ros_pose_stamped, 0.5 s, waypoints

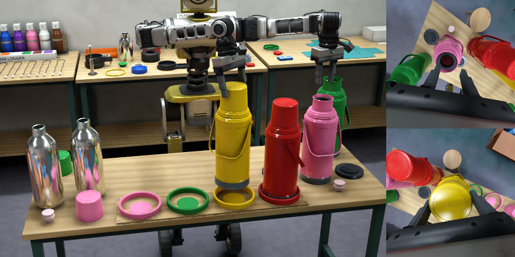R 567 31 419, 21 16 -96, 59 -81 0, 88. L 490 380 410, 0 0 -100, 32 -95 0, 46. Base. Camera 2063 -329 973, -90 13 -41, 15 99 -1
right_pose: {position: {x: 0.5673, y: 0.0314, z: 0.4190}, orientation: {x: -0.942, y: -0.308, z: -0.127, w: 0.042}}
right_gripper: {position: 0.0877}
left_pose: {position: {x: 0.4903, y: 0.3803, z: 0.4096}, orientation: {x: 0.987, y: 0.161, z: 0.001, w: 0.000}}
left_gripper: {position: 0.0458}
base: {forward: 0.0000, left: 0.0000, turn_left: 0.000}

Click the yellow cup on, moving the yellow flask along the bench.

right_pose: {position: {x: 0.5860, y: 0.0346, z: 0.3970}, orientation: {x: -0.942, y: -0.311, z: -0.117, w: 0.038}}
right_gripper: {position: 0.0775}
left_pose: {position: {x: 0.4894, y: 0.3804, z: 0.4097}, orientation: {x: 0.987, y: 0.160, z: 0.007, w: 0.002}}
base: {forward: 0.0003, left: 0.0000, turn_left: 0.000}
